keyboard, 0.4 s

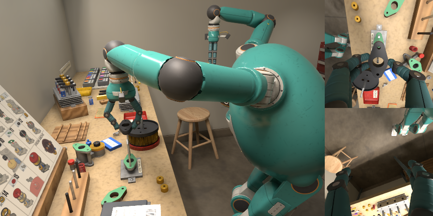R 257 293 1404, 0 100 0, -26 0 -96, 126, tips 0 -75 146, 12 74 147, -12 74 147. L -146 360 777, 0 100 0, -99 0 -14, 39, tips 0 28 145, 12 -28 146, -12 -28 146. Base. Camera 1374, -2 37 93, 100 6 0

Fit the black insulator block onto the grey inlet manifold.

L> d3 f9 s15 x15
